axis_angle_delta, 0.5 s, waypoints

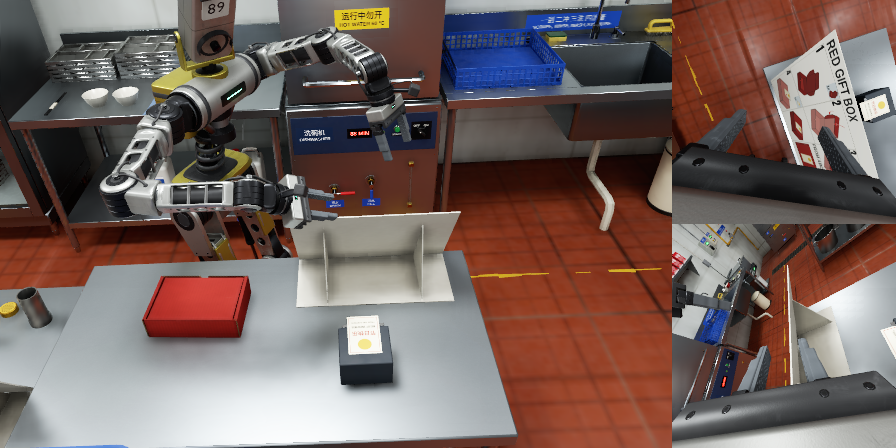R 547 -265 1119, 53 71 -47, 51 -71 -48, 40. L 614 -8 1158, 34 -3 -94, -8 -100 0, 100. Base. Camera 1050 -1167 1867, -38 70 -61, 89 44 -5

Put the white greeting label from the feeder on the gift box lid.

right position: 5.5 -4.8 -6.7; rotation: 0.46 -0.11 -0.88 32.0
left position: 0.0 0.0 0.0
base: 0.0 0.0 0.0
